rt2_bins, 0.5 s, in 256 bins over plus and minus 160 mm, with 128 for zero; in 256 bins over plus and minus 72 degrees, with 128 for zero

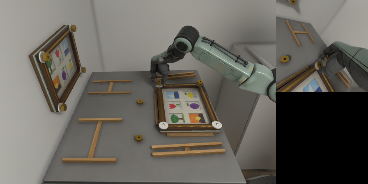R 694 214 836, 2 -1 -100, 97 -23 3, 4, tips 10 39 148, 31 70 150, 8 54 84, -14 50 75. Base. Camera 186 765 1306, 63 -52 -58, -66 -75 -4

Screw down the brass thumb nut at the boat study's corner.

0 128 128 128 128 128 128 255 132 123 128 124 134 130 128 128 128 128 128 128 128 128 128
